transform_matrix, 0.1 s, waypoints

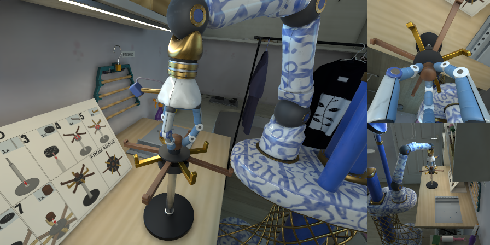R 383 344 1111, 1 1 -100, -11 -99 -1, 25, tips 0 -21 146, 18 9 146, -18 10 146. Base. Camera 278 676 1316, 24 -88 -41, -95 -30 9
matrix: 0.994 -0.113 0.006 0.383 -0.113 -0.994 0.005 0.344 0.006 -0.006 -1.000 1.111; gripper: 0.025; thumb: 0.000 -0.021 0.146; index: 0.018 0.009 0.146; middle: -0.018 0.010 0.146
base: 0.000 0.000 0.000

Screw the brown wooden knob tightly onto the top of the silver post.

matrix: 0.994 -0.110 0.006 0.382 -0.110 -0.994 0.005 0.345 0.005 -0.006 -1.000 1.111; gripper: 0.031; thumb: 0.000 -0.024 0.147; index: 0.021 0.011 0.147; middle: -0.020 0.012 0.146
